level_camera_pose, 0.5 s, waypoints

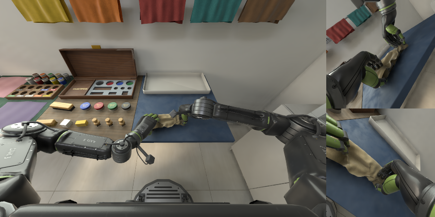R 107 493 345, 0 100 -5, -18 5 98, 21, tips 15 29 124, 21 65 125, 4 65 126, -13 64 122, -27 67 109. L -42 490 311, 21 81 55, -48 57 -67, 38, tips 15 -20 125, 21 -73 125, 4 -74 126, -13 -74 122, -27 -76 109. Base. Head 0 49. Camera 1324, 0 75 66, 100 0 0
R527623336500600495482505598021t500500500i500500500m500500500r500500500l500500500 L489623328521581555452557433038t500500500i500500500m500500500r500500500l500500500 B500500500 E500500

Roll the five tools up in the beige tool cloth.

R527623337500600495482505598010t500505500i500495500m500495500r500493500l500493500 L489622327521581555452557433010t501479495i500512498m500507498r500507500l500508500
